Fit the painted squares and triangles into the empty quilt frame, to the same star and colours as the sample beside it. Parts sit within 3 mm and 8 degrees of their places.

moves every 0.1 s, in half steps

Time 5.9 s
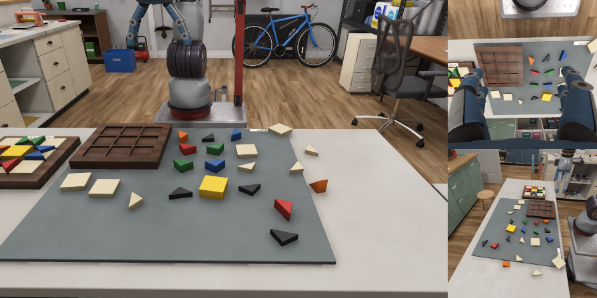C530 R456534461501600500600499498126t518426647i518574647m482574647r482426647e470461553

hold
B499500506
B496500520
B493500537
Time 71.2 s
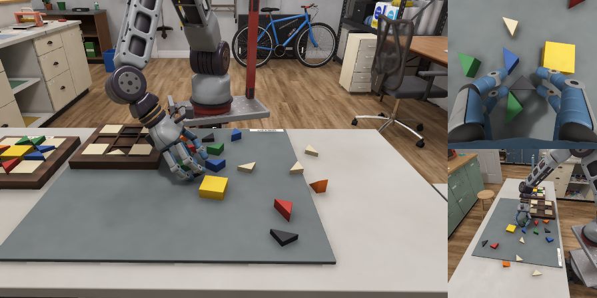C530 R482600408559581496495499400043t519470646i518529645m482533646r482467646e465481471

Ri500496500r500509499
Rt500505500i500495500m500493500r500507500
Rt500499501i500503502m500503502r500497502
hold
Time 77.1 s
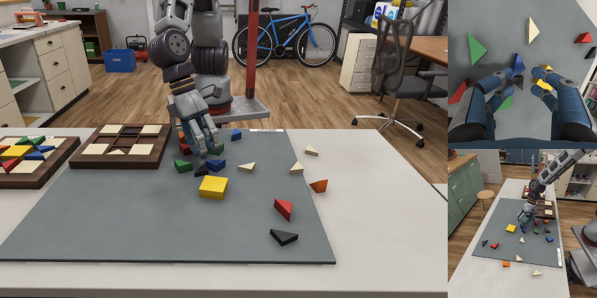C530 R487591412533591475539463416030t518477646i518523646m482523646r482477646e478466493

R500504500
hold
hold
hold
R499512497500502500500
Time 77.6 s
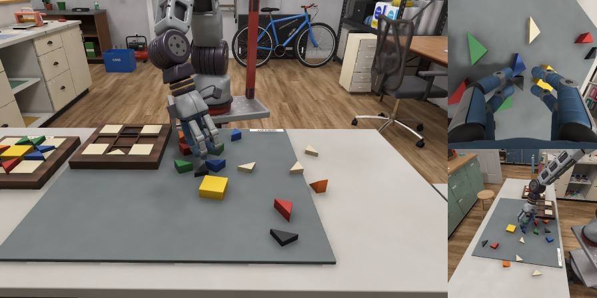C530 R487592412533591475538463416030t518477646i518523646m482523646r482477646e478466492

R499526497499504502500
R500532500
R500528500
R500522500
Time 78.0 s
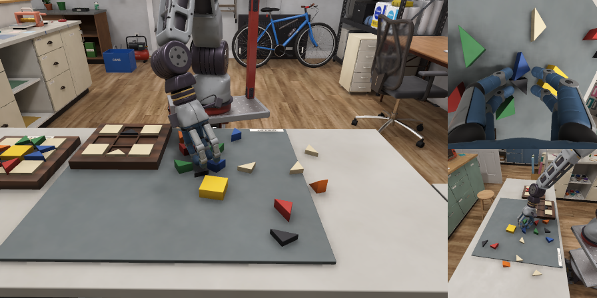C530 R487598412532591474537463415030t518477646i518523646m482523646r482477646e478468488

R500514500
R504506500
R510502499
R519500499
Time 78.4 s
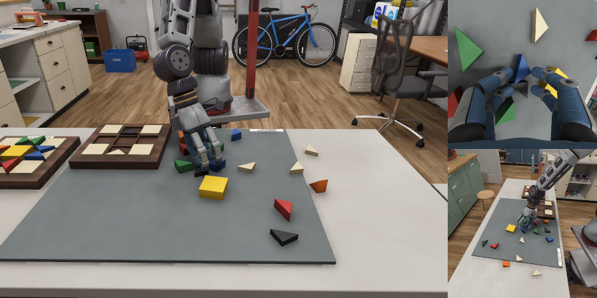C530 R489599412531591474537463415030t518477646i518523646m482523646r482477646e478469487

R524500497
R529500497
R531500497
R531500497
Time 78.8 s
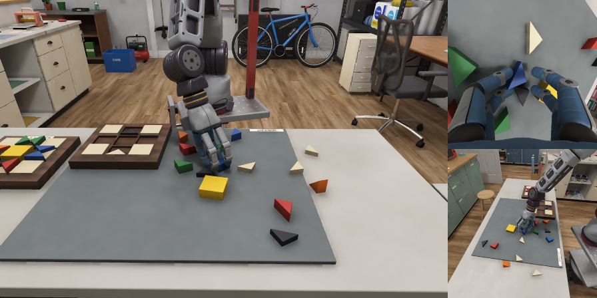C530 R495599411531591474537463415030t518477646i518523646m482523646r482477646e481469487

R526500498
R519498499
R513498498
R503496499
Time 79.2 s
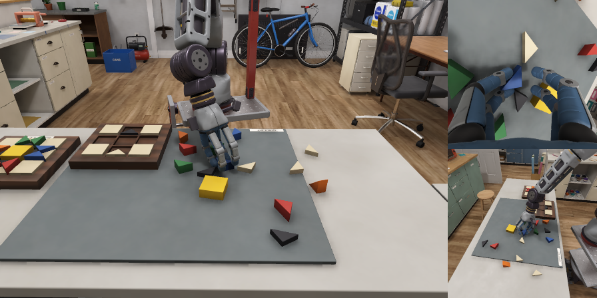C530 R499599411531591474537463415030t518477646i518523646m482523646r482477646e483469487

R496492500
R495478502
R498464499
R500460500
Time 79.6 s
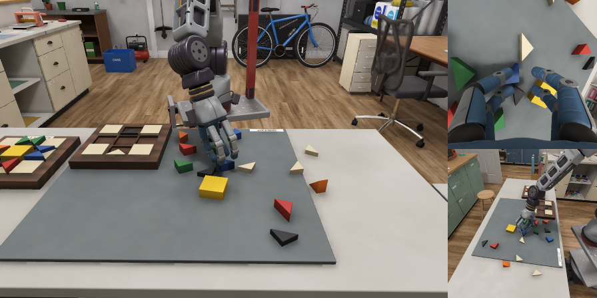C530 R498594411531591474537463415030t518477646i518523646m482523646r482477646e483467490

R500466500
R500478500
R500490500
R500496500
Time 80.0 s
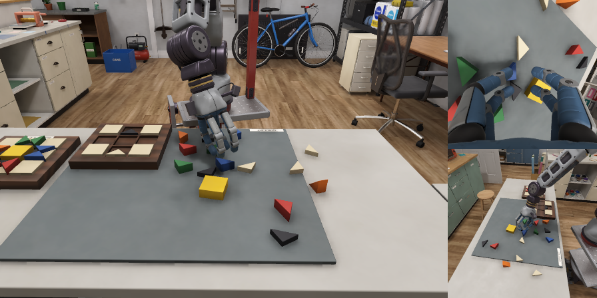C530 R498589411532591474537463415030t518477646i518523646m482523646r482477646e483465494

hold
hold
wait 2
R498500499501494503500
R497500496502486508500
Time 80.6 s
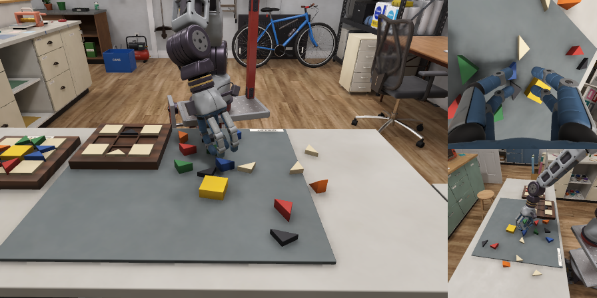C530 R498589411531592475541464416030t518477646i518523646m482523646r482477646e483465494

R495500493508468518500
R492500489516450529500
R488500484522438535500
R485498482524430536500
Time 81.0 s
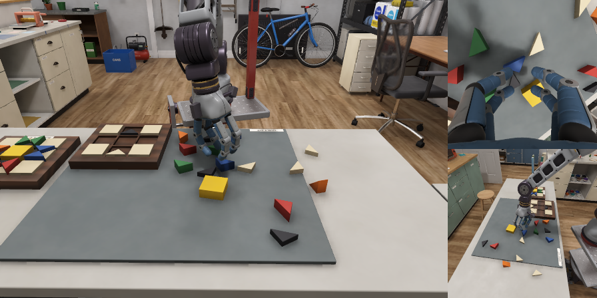C530 R496589409516599496576486436030t518477646i518523646m482523646r482477646e485468487

R484500484530424532500
R486500483536424526500
R485502482541426520500
R486502483543428517500
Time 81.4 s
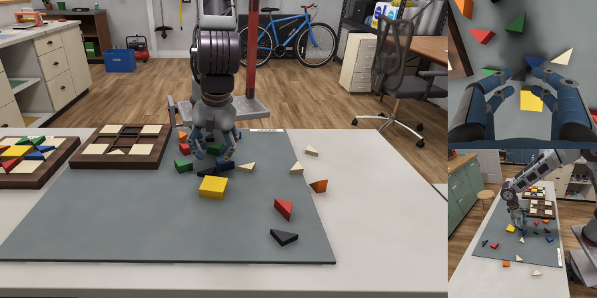C530 R492589406491596525599512488030t518477646i518523646m482523646r482477646e490478472

R488504484544432511500
R489504487545438506500
R490508490539452503500
R494510494529468502500
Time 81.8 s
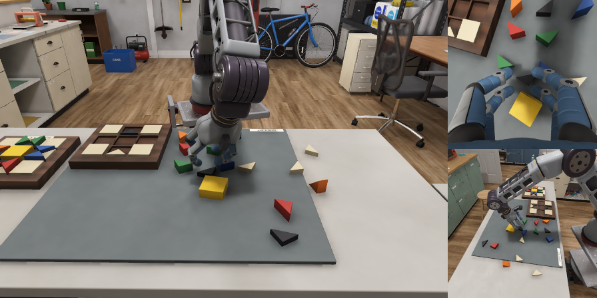C530 R489590404472585545593513533030t518477646i518523646m482523646r482477646e495490459

R496508498516484500500
R498506499506494501500
R498504499502498501500
hold
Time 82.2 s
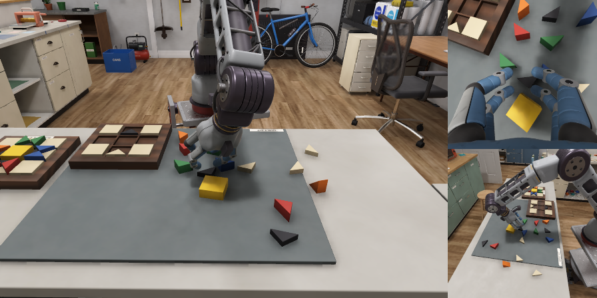C530 R488591404469582548591511539030t518477646i518523646m482523646r482477646e496493456

hold
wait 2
R504514500
R504528500498502499500
R504534502
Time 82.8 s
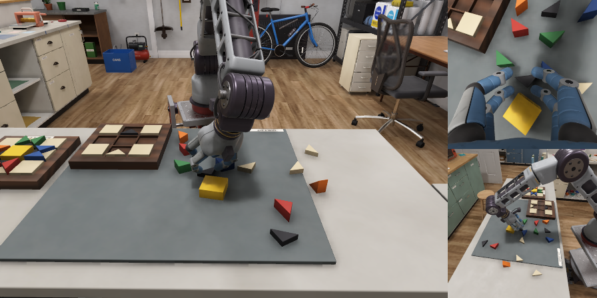C530 R489595404470583547592511538030t518477646i518523646m482523646r482477646e497495455

R500530500
R500524500
R500514500
R496506503
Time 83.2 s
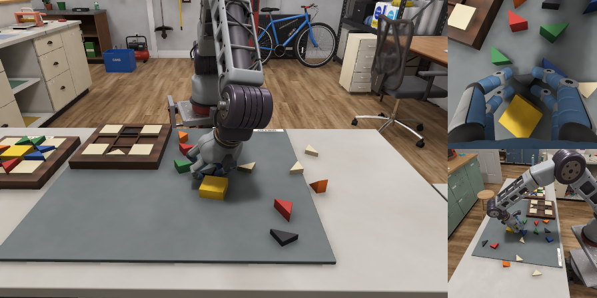C530 R489600404470583547592511538030t518477646i518523646m482523646r482477646e497497453

R491502504
R484500505
R479500505
R478500506
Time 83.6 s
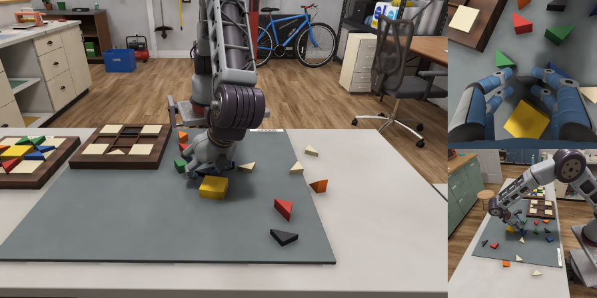C530 R485600405470583547592511538030t518477646i518523646m482523646r482477646e495496453

R477500508
R483498507
R489498503
R497496501
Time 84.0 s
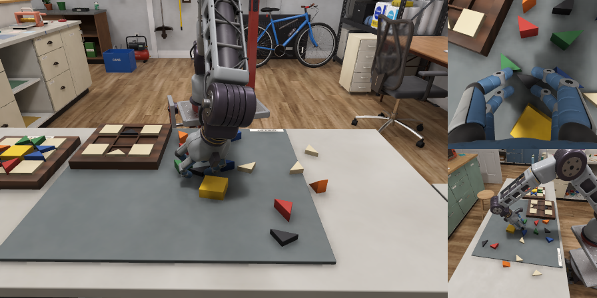C530 R482599406470583547592511538030t518477646i518523646m482523646r482477646e493495454

R504492497
R505478498
R503466499
R500460500
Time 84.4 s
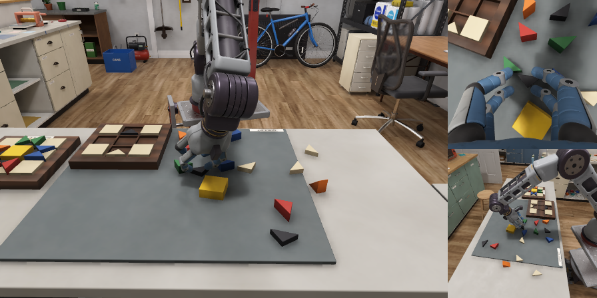C530 R483594406470583547592511538030t518477646i518523646m482523646r482477646e493493456

R500464500
R500476500
R500490500
hold
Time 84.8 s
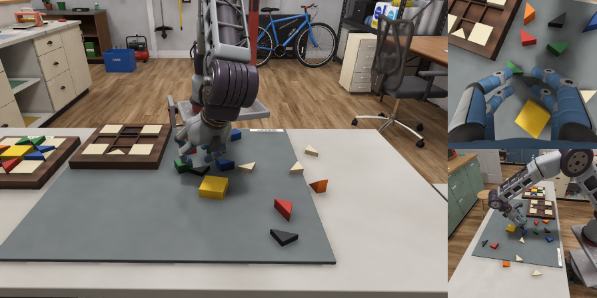C530 R483590406470583547592511538030t518477646i518523646m482523646r482477646e493491458

hold
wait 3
R500500500498506499500t500496500i500504500m500504500r500497500
R500500500494516499500
R497498501486536497500r500497500
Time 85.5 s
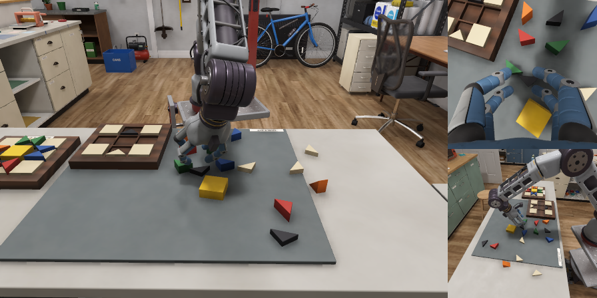C530 R483590406473584547594512533035t518474646i518526646m482525646r482475646e492490458

R495498504478554495500i500501500
R493498505474570493500
R494500503478580490500
R494500503484584487500
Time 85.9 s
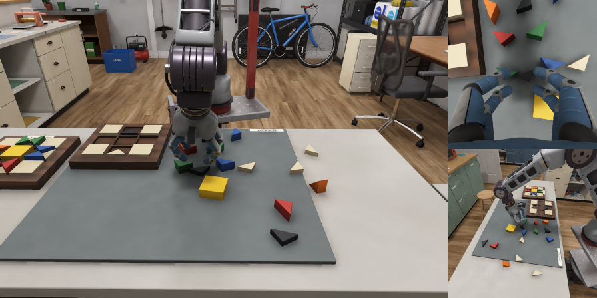C530 R483590406500592539598508482037t518473646i518527646m482527646r482473646e484485463

R494500503490584485500
R493500505498584483500
R494502506504584480500
R495504504510580478500
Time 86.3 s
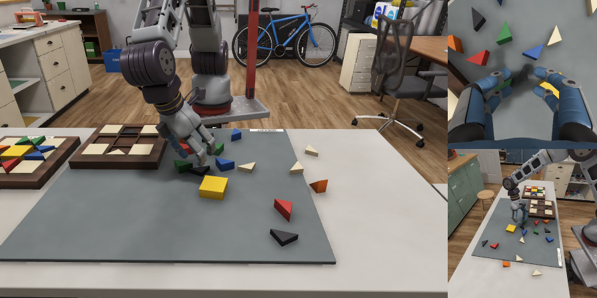C530 R482590407533591527568497427038t518473646i518527646m482527646r482473646e474482468

R495506504512572477500
R496512503513554480500
R498516504513538484500
R499516502508520490500
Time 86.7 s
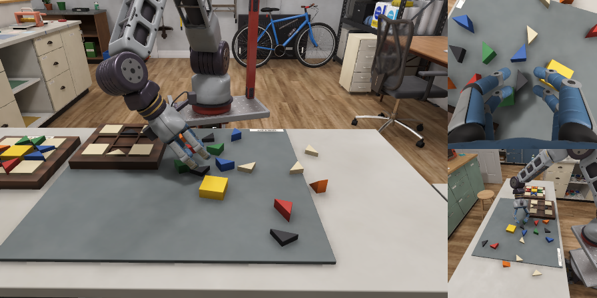C530 R482592407555582516531499405038t518473646i518527646m482527646r482473646e467482469

R499512502502508496500
R500508500
R500502500500500500500
R500500500
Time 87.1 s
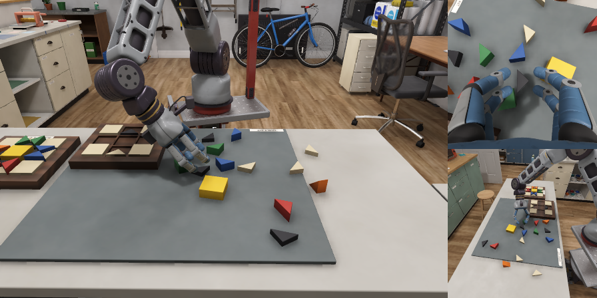C530 R482593407557581515527499404038t518473646i518527646m482527646r482473646e466483468

hold
hold
R509514500
R519526503500498500500
R521530503
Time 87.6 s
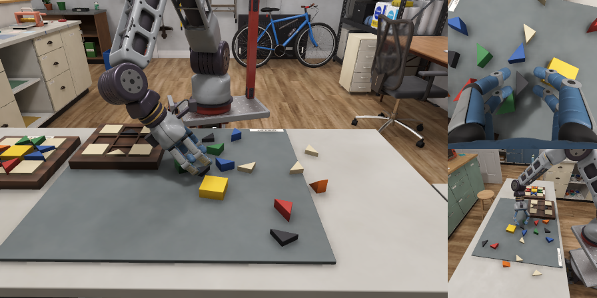C530 R484596408557581516528499404038t518473646i518527646m482527646r482473646e467484467

R517524502
R512518502
R508510502
hold
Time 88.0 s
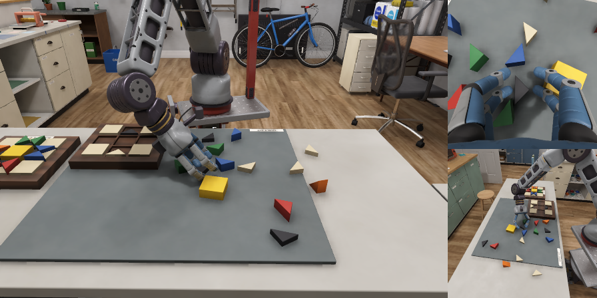C530 R487600408557581516528499404038t518473646i518527646m482527646r482473646e468485465

hold
Rt500501500i500499500m500499500r500501500
Rt500505500i500495500m500495500r500505500
Rt500508500i500492500m500492500r500508500
Rt500501500i500499500m500499500r500501500
Rt500504499i500494498m500493498r500507498
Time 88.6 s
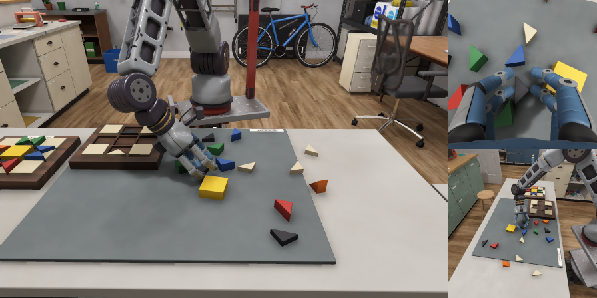C530 R487600408557581516528499404026t518479646i518521646m482522646r482478646e468485465

Rt500505499i500492498m500491498r500509498
Rt500506499i500491498m500491498
hold
Rr500507498
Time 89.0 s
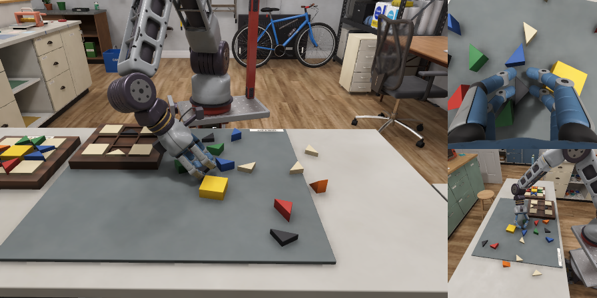C530 R487600408557581516528499404014t518484645i518514644m482520646r482480646e468485465

Ri500499500
hold
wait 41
R500490500
R500476500
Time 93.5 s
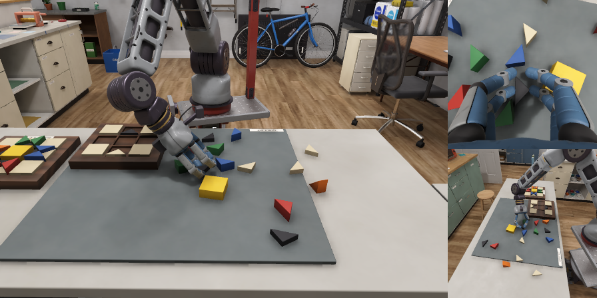C530 R487599408557581516528499404013t518484645i518513644m482520646r482480646e468485465

R500464500
R498460499
R492466493
R483480481
